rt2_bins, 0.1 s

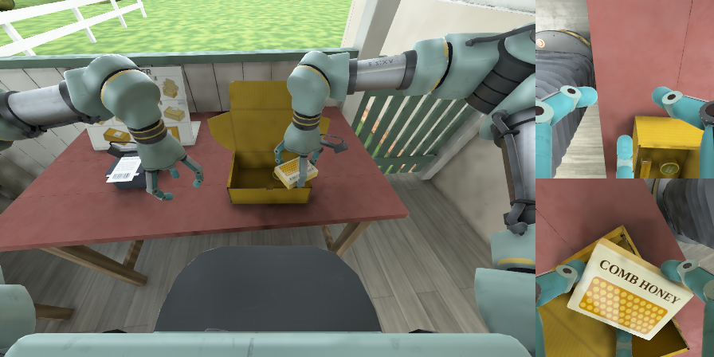R 461 -84 137, 0 0 -100, -50 86 0, 84, tips 0 -51 147, 43 24 147, -43 24 147. L 401 227 149, 0 0 -100, 82 57 0, 64, tips 0 40 147, 34 -20 147, -35 -20 147. Base. Head 0 49. Camera 101 0 512, 66 0 -75, 0 -100 0

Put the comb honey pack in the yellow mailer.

0 135 144 127 128 129 112 132 128 128 128 128 128 128 128 128 128 128 128 128 128 128 128 141 128 128 128 128 128 128 128 128 128 128 128 128 128 128
